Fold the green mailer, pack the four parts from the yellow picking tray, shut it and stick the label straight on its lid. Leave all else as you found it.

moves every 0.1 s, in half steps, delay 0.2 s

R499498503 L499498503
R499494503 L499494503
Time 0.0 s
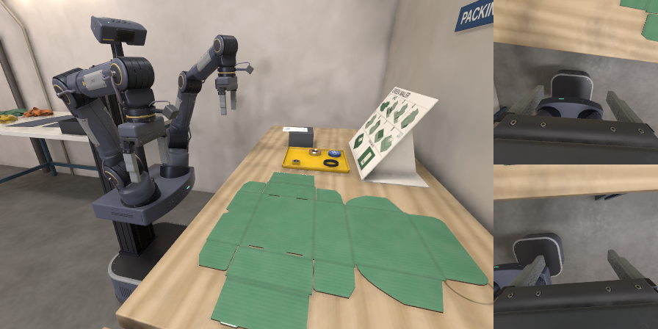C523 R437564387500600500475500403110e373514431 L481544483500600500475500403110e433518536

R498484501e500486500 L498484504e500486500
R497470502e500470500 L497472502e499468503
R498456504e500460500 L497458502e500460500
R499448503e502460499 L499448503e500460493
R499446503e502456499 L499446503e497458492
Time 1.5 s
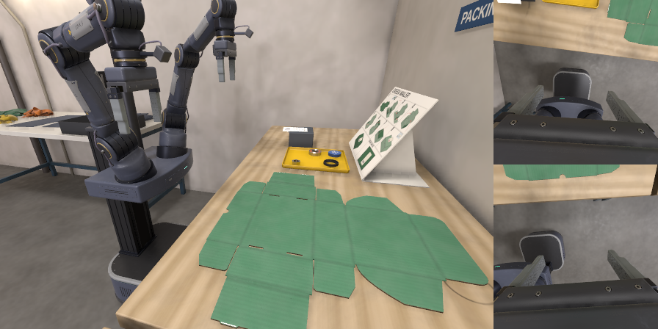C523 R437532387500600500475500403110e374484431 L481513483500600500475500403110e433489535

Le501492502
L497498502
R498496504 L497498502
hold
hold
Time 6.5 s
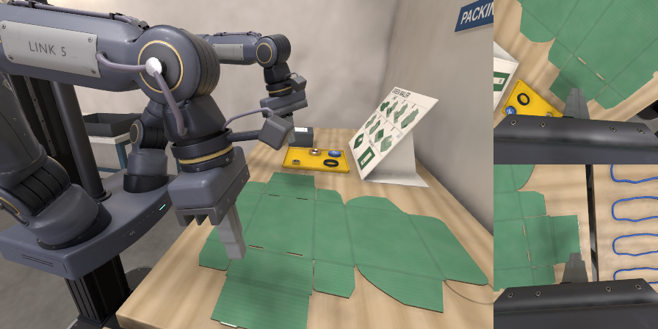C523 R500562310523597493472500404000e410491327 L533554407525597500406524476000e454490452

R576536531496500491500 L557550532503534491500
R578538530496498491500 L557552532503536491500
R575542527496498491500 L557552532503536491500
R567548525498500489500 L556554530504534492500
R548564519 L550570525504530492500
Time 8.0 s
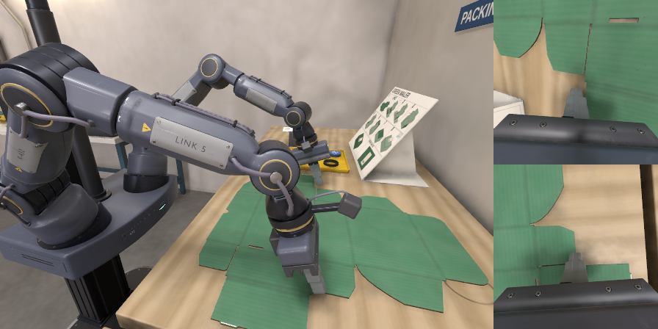C523 R529591321535593490472500404000e436508331 L557592419534593490410536526000e473506459

R493432490 L493432490
R488440486 L489442483
R491482487 L493482486
R497530492 L497530492
R499552496 L501552497
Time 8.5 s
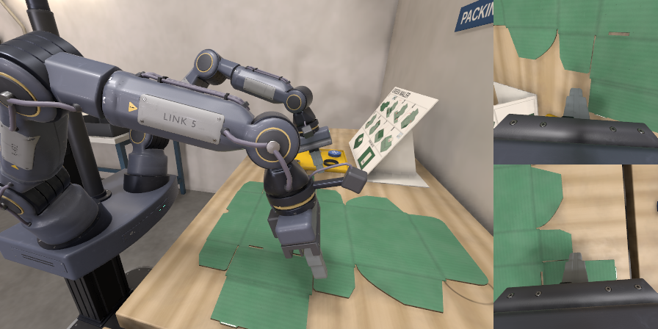C523 R528579318534593490472500404000e432504331 L556579416534593490410536526000e470503459

R499548498 L500548500
R498534501 L498536501
R498522501 L498524501
R498512501 L498510501
hold
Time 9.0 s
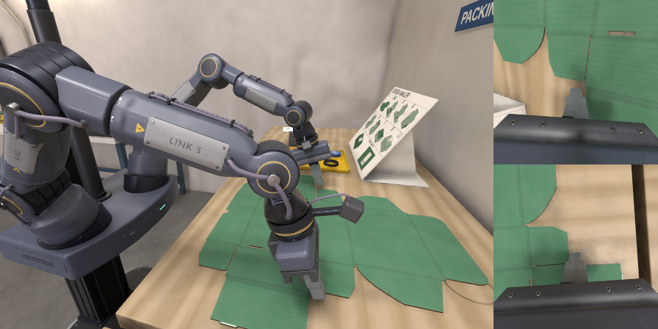C523 R528591317534593490472500404000e434508330 L557591415534594490410535526000e473506457

hold
R498506501e502508492 L498506501
R498508501 L498508501
R498510501 L498510501
hold
hold
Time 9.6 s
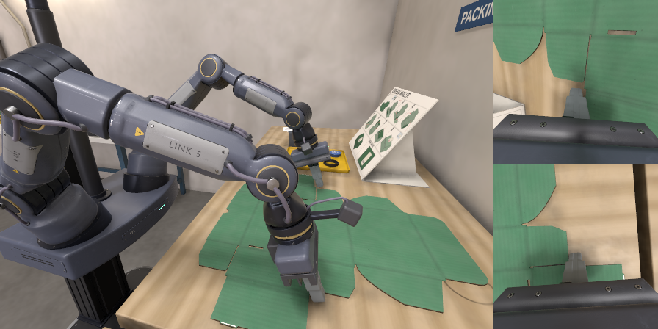C523 R528592317535593490472500404000e435508329 L557592416535593490410536526000e473506457

R478504507 L478506507
R458500516 L459502515
R434500527 L436500526
R426500532500502500500 L427500531
R424500533 L424500533
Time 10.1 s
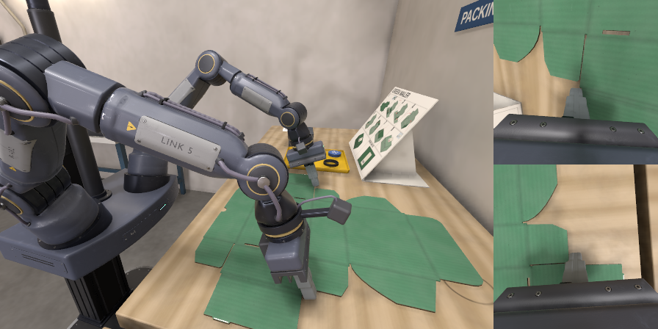C523 R521592320534593490472500404000e430503329 L550591418535593489411537526000e469501460

R430500532 L429502530
R434500527 L434500527501502502500
R444496525 L445496522
R468476516 L467474515
R489456517501500502540 L484452501500500500540
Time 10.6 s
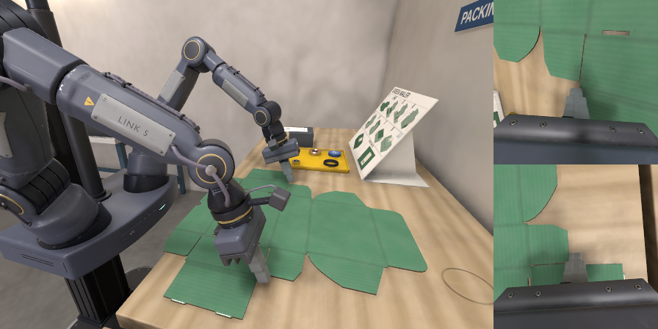C523 R503591328535593489471500404000e418493332 L532591426535593489411536527000e457492467

R491460542503500508540 L462450486499500496540
R480474575504500514540 L425460477498500494540
R472484600505500518540 L400472475497500492540
R470492606505500518540 L393480472497500492540
R470496606505500518528 L395486471497500492540
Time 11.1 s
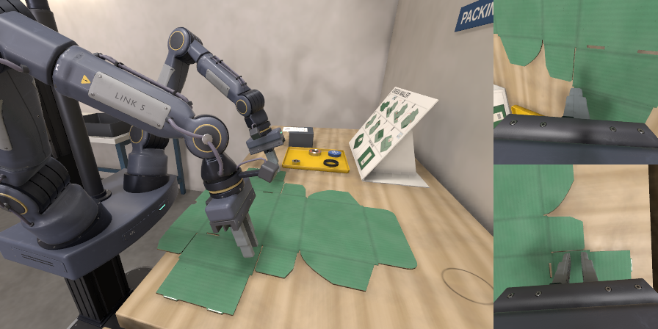C523 R500584340528596492471500404025e415489336 L520582423538592489412539526000e448486469

R469502602505500518500 L391484469499500491540
R478522572503500512500 L390484472499500491540
R488540539503500505500 L392488471497500492534
R494542516502500503500 L394496470497500495500
R497532507 L394502467498500497500
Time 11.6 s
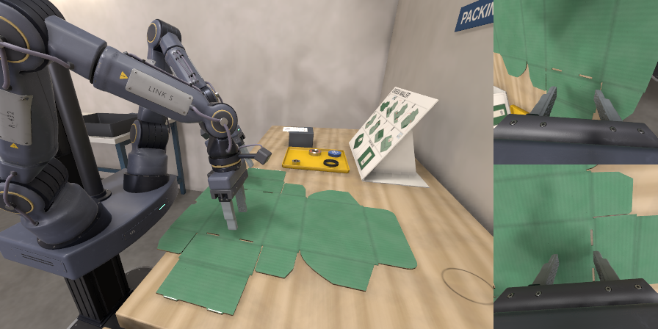C523 R493588364514599495471500404060e421490345 L489577415546588486416548525079e427479475

R498518501 L409510471
L431516476
L461512485500500500500
L485504495
hold
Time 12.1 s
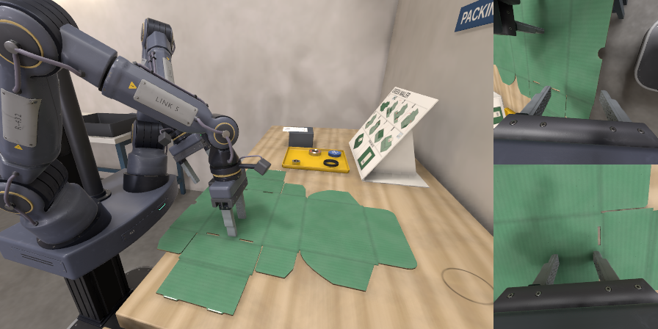C523 R493591365513599496471500404060e423491346 L469579408548587485417550525085e424478474

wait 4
L497498499
hold
hold
hold
L502526499
L507552496
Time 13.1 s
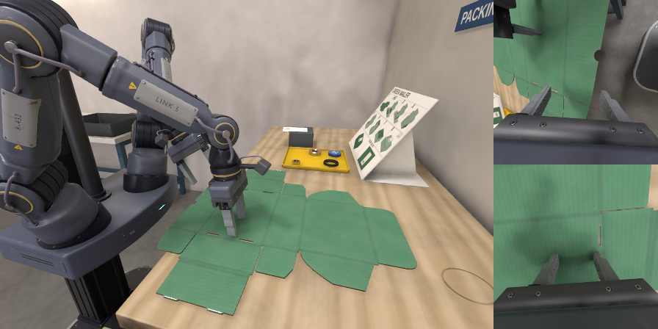C523 R493591365513599496471500404060e423491345 L468579408548587485417550525085e424478473

L518566491
L527562490500502500500
L528530491
L523490492500500500497
L516456495
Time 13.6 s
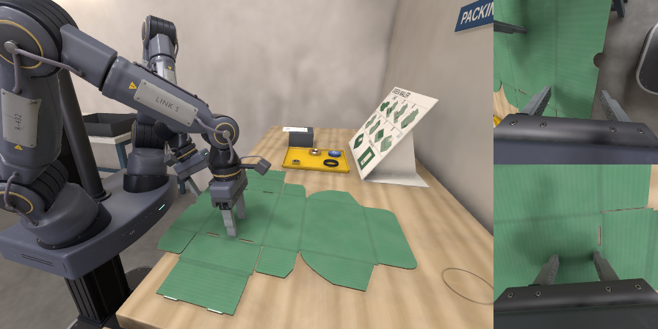C523 R493591365513599496471500404060e423491346 L473593405548587485417550526085e432479458

L512438497500500500471
L517430493
L524434489500500500470
L528454488501500509500
L529478490506500520490
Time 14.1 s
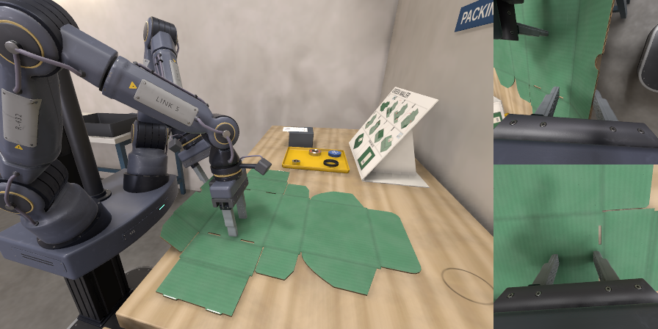C523 R493591365514599496471500404060e423491346 L478579404547587486417549526042e429478468

L523498492508500531500
L519512492509500535493
L513524494510500534500
L509530496510500534496
L503528498509500532500
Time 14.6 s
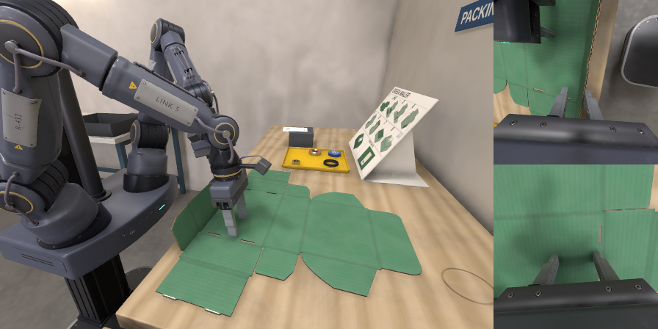C523 R493591365514599496471500404060e423491346 L484579402522597493407523529026e438481464

L500524500509500528489
L492516503506500520500
L486508504503500512496
L488502503
L491502504501500502497
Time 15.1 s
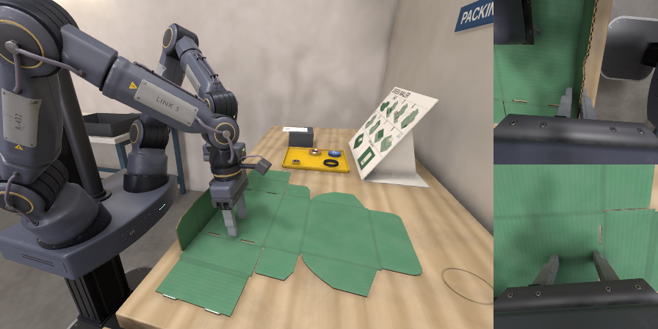C523 R493591365514599496471500404060e423491346 L483584402501600499405501530008e447485459

L492502503
hold
R498506497500500500500
L493502504
hold
hold
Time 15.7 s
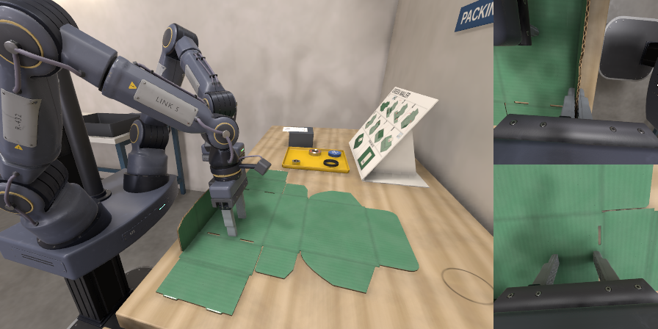C523 R493591365513599496471500404060e423491345 L483584402502600499405502530003e446485459

hold
L493502504
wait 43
R497502495500500500460
R492484484500502500460 L493504504
R483464471502502499460 L493508504
R470460458515500497500
R457474449528498498500
R454488444534498497460
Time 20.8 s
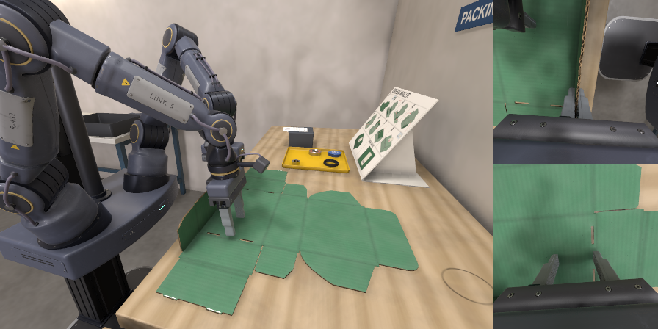C523 R490587361514599498471502404055e416488341 L483584402502600499405502530003e446484460

R455496446537498497467
R453498447537498497500
R453500450537498497500
R454500452537498497500
R451500455537496497500
